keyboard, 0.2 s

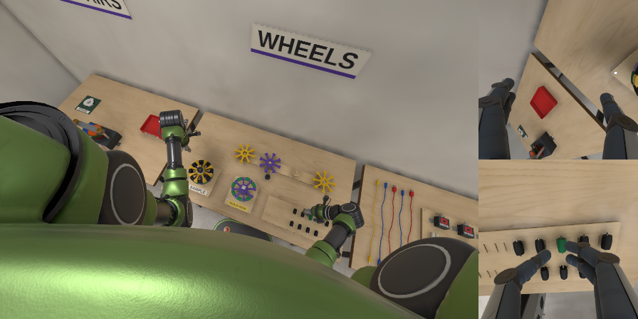R 364 975 122, -1 100 0, 93 1 -36, 21, tips 0 -20 145, 12 18 147, -12 18 147. L -264 817 490, -8 83 55, 12 56 -82, 126, tips 0 75 145, 12 -74 147, -12 -74 147. Base. Camera 1033, 0 91 40, 100 0 0

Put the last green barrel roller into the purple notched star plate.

R> d1 f3 s1
